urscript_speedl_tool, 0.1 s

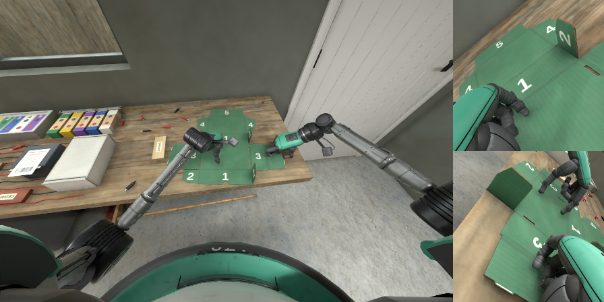R 219 534 381, -9 100 2, -100 -9 3, 32, tips 15 14 108, 16 79 109, 6 44 74, -10 40 66, -21 39 60. L -30 517 392, 13 99 -2, -14 0 -99, 45, tips 14 -6 125, 15 -88 126, 6 -44 74, -10 -40 66, -21 -39 60. Base. Head 1 50. Camera 534, 0 79 62, 100 0 0

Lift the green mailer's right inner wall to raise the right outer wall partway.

speedl(in_tool([0.006, 0.031, 0.000, 0.00, 0.00, 0.00]), a=5) # right
rq_move(169) # right
set_thumb([0.000, 0.000, 0.000]) # right
set_index([0.000, 0.000, 0.000]) # right
set_middle([0.000, 0.000, 0.000]) # right
set_ring([0.000, 0.000, 0.000]) # right
set_little([0.000, 0.000, 0.000]) # right
speedl(in_tool([0.000, 0.000, 0.000, 0.00, 0.00, 0.00]), a=5) # left
rq_move(177) # left
set_thumb([0.011, 0.015, 0.014]) # left
set_index([0.000, 0.000, 0.000]) # left
set_middle([0.000, 0.000, 0.000]) # left
set_ring([0.000, 0.000, 0.000]) # left
set_little([0.000, 0.000, 0.000]) # left
set_base([0.000, 0.000, 0.00])
set_head([0.00, 0.00])
